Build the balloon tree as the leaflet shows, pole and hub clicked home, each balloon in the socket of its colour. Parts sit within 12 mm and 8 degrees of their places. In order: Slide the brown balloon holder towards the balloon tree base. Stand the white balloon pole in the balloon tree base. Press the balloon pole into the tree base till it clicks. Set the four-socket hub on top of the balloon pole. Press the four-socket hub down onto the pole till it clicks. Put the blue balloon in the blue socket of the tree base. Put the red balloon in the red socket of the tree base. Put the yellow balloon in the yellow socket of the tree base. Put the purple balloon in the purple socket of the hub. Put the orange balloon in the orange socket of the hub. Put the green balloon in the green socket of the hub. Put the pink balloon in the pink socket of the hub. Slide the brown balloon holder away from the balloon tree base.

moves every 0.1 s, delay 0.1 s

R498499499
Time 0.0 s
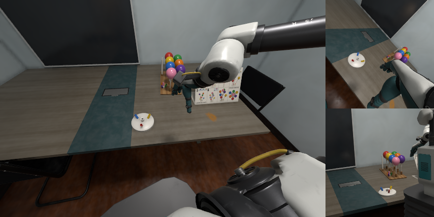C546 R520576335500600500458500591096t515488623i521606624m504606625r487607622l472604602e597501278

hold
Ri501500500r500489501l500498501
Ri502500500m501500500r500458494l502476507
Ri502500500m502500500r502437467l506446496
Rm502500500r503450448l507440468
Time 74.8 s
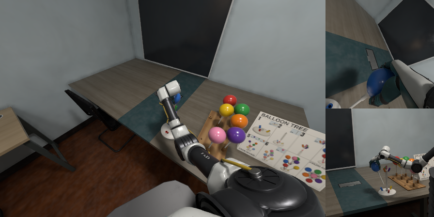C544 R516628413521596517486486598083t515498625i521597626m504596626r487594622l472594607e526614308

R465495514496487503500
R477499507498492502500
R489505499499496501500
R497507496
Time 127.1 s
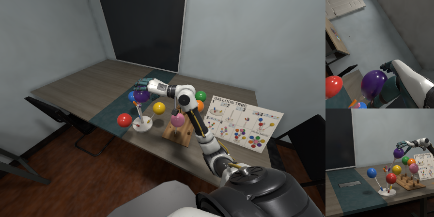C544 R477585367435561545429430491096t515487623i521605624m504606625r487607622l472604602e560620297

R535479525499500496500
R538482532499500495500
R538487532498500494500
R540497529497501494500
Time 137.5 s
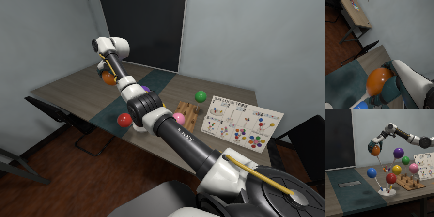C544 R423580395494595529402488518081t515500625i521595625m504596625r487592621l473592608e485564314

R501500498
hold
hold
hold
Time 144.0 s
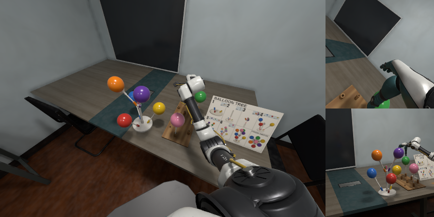C544 R546606416510588546509453588096t515488623i521606624m504606625r487607621l473604603e556615305

R544525504502516501500
R539525505502514501500
R532524506502511501500
R520520506501506500500
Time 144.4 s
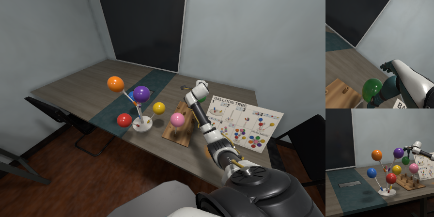C544 R565617418518587546530451582096t515488623i521606624m504606625r487607621l473604603e563615302

R511515505501503500500
R504509504
R501505502
R500501501
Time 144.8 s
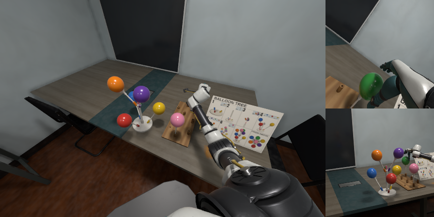C544 R571624421520587545535450579096t515488623i521606624m504606625r487607621l473604603e563615302

hold
hold
hold
R500503500
R501508503500501500500
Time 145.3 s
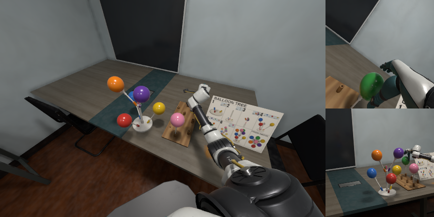C544 R571625422520587546535450579096t515488623i521606624m504606625r487607621l473604603e563615302

R503515507
R505519510
R505520510500500501500
R504517509t500508502i500495502m500494500r500493500l500496502
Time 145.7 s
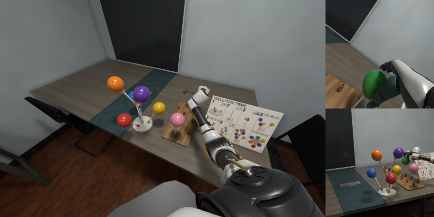C544 R573631425521587545536450579096t515488623i521606624m504606625r487607621l473604603e560615304

R502512506i500488501m500488500r500488500
R501507503l500495502
R501504501t499500500i500501500m500501500l499498501
Rt500504501i500503500m500501500r500499500
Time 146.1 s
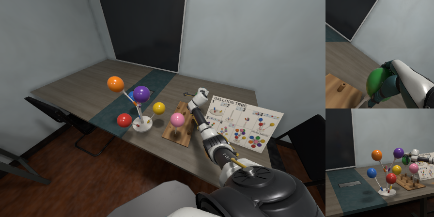C544 R574637428520587545536450579090t515493624i521597625m504598625r487597621l473596606e558614306

Rt500509502i500499501m500499500r501499500
Rt499511502i500492502m500497500r501498500
Rt499507501r500497501
Rt499507501i499491501m500497500r500496501l500501500
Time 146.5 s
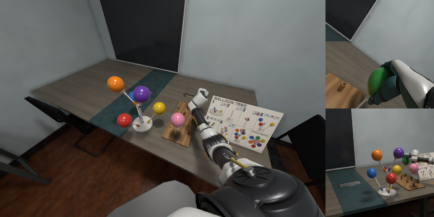C544 R574638428520587545536451579086t516499626i521600626m504598625r488597621l473595607e557613307

Rt499506500i499494500
R500493499t499504500i499497500m500499500r500498500
R500486499t499502500
R500475499t499501500i500501500
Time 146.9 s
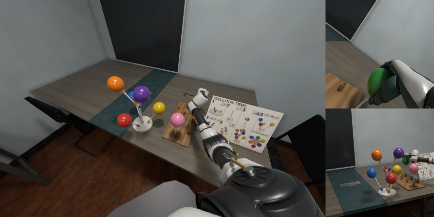C544 R574638428520587545536451579083t516498625i521595626m504597625r487595622l472595607e558613307

R499468498
R496469498500499500500t499503500i500499500m500498500l500498501
R491474498499498501500m500499500
R481476498498496502500
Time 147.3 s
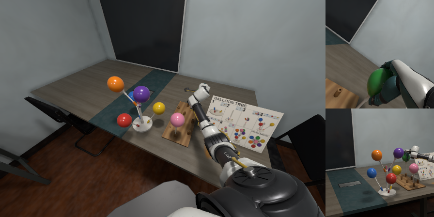C544 R573627428519587545536451579084t515498625i521596626m504597625r487595622l472594607e559612308

R469476498498494503500m500498500
R458475498497491505500l500499500
R452474498496490506500
R450472499496489507500
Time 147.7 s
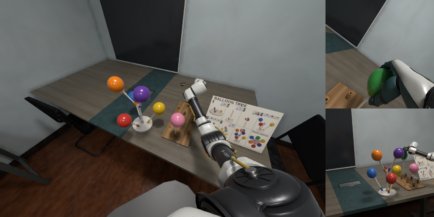C544 R560618428510590543530456585083t515498625i521595626m504596625r487595622l472592608e556611310

R449473499496488507500
R450473499495487507500
R450473500495486507500
R450473500495485507500i500499500
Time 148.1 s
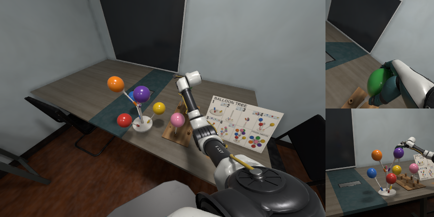C544 R538607428494593538519464591083t515498625i521595626m504596625r487595622l472592608e547608315

R450474500496484508500
R449474501496484508500t500503500
R449475501496484507500
R449474499496485506500
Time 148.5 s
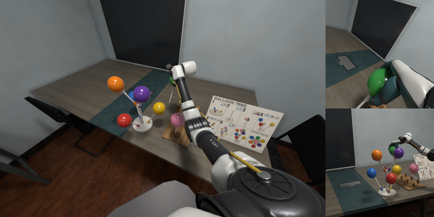C544 R517597428477593528501471596082t515498625i521595626m504596625r487595622l472592608e537600321

R449474498496485506500i500499500m500498500l500499501
R449473497497485506500
R450474496497486506500t500503501
R451474495497487506500i500499500
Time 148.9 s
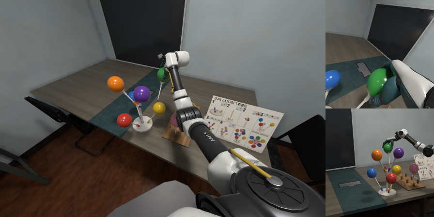C544 R496587428464592517482475595082t515498624i521594626m504596625r487595622l472592608e527589326

R451473494497488505500
R456476494498489504500t500504500m500498500
R464482494499491503500
R476493493499495502500
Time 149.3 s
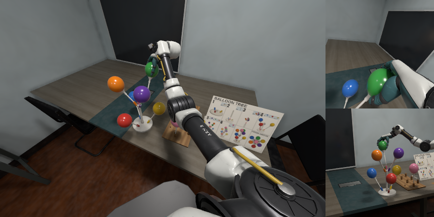C544 R477578426456590506468478592081t515499625i521594626m504596625r487595622l472591608e517576329

R486501493499498502500
R494505494500499501500
R497504495
hold
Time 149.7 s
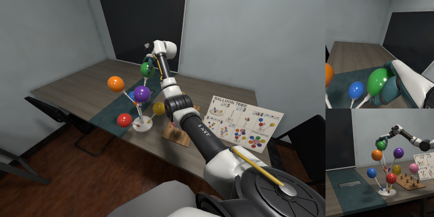C544 R471579424455589504465478591081t515499624i521594626m504596625r487595622l472591608e515575328

R499500497
hold
hold
hold
R498499495501500500500
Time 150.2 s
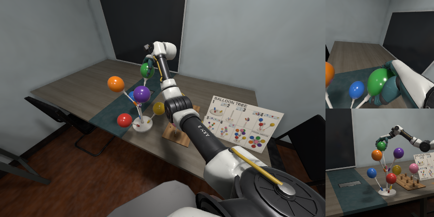C544 R471580423455589504465478591081t515499624i521594626m504596625r487595622l472591608e515576328

R496500492502501500500
R496503493
R497504496
R498505499
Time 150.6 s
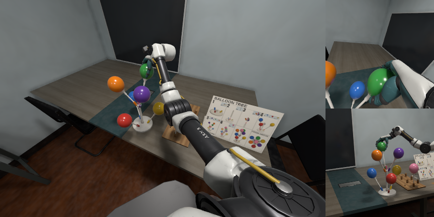C544 R470580421455589506466476591081t515499624i521594626m504596625r487595622l472591608e514580327

R498506499
R498506497
R498505494i500498500m500497500r500498500l500499500
R498503494
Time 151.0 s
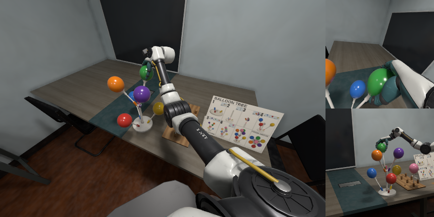C544 R469583421455589506466476591080t515499624i521594626m504595625r487595622l472591608e514582326

R498501495i500499500
hold
R499500498t500502500
Ri500501500m500498500
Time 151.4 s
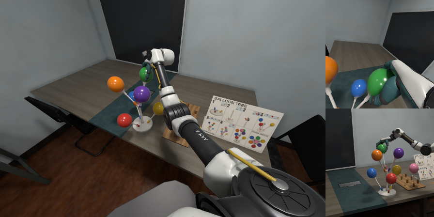C544 R469585420455589506466476591080t515499624i521593626m504595625r487594622l472590609e514584325

hold
Rt500501500m500499500
R499500496
R498503495
R497505495
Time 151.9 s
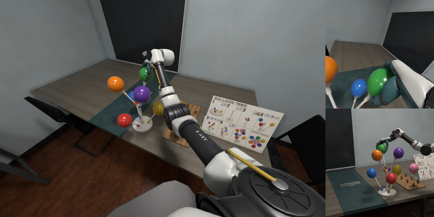C544 R469585420455589506466476591081t515498624i521594626m504595625r487594622l472590608e514584325

R497504496
R498502496t500501500m500499500
R499500497t500499500i500501500m500501500r500501500l500501500
Rt500497500i500504500m500504500r500504500l500503499
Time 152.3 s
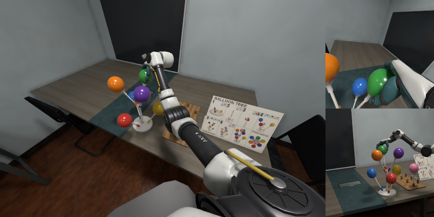C544 R468588419455589506466476591081t515498624i521594626m504595625r487594622l472590608e513587324

Rt500495500i500506500m500506500r500506500l500504499
Rt500493500i500507500m500507500r500508500l500512495
Rr500506500
Rt500498500l500506497
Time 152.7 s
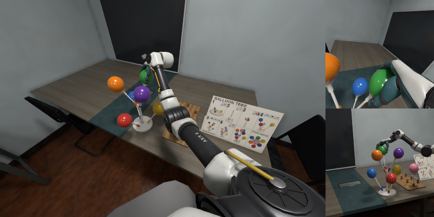C544 R468588419455589506466476591093t515492624i521601626m504601625r487600622l472596606e513587324

R500497498t500497499i500504499m500504500r500505500l500504498
R502493498l500502499
R505488498
R508481497
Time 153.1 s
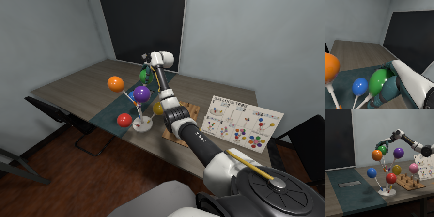C544 R468587419455589506466476591096t515488623i521605624m504605625r487607622l472605602e514587324

R512476496501499499500
R519474495502497499500
R525477493504495500500
R533484490506491501500
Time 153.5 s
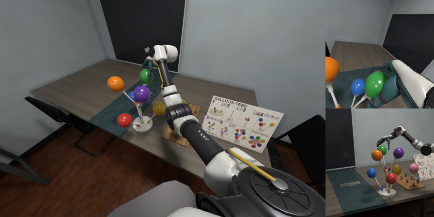C544 R474579418455589506464475590096t515487623i521605624m504606625r487607622l472605602e517584326

R537493487508487500500
R538500485510485500500
R536506483510484500500
R532511482509483500500
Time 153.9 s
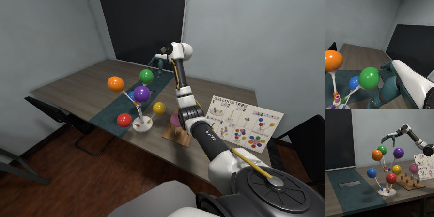C544 R488576414454588509450466580096t515487623i521605624m504606625r487607622l472605602e532589327

R529514482509483500500
R526517481508484501500
R525520481508484501500
R523523480507483500500
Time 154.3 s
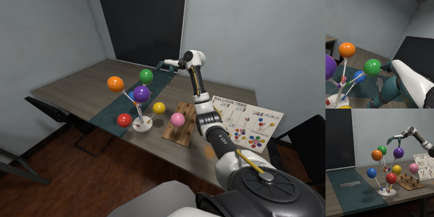C544 R500582407451587509434456561096t515487623i521605624m504606625r487607622l472605602e551595323

R522524479507483500500
R522526476506482500500
R522527474506482500500
R524529470506483500500
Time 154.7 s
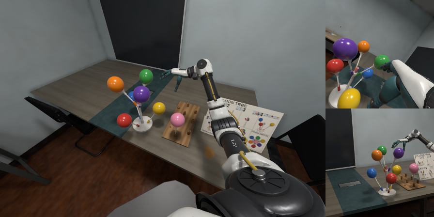C544 R510592399449586506422451538096t515487623i521605624m504606625r487607622l472605602e566596317

R526530466505483499500
R527528463504484499500
R526527462504485500500
R525527462504487500500
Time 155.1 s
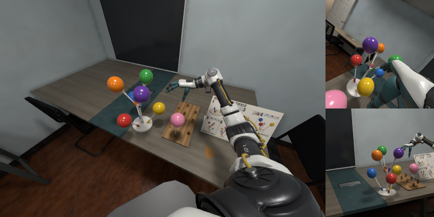C544 R520605386449586501415450515096t515487623i521605624m504606625r487607622l472605602e581596309

R524528462503487499500
R520526466503489499500
R514524472502491499500
R506520480501494500500
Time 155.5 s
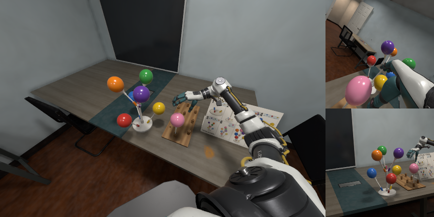C544 R530617371450586497414450497096t515487623i521605624m504606625r487607622l472605602e594592300

R500516488500496500500
R497511494
R496506498
R497502499
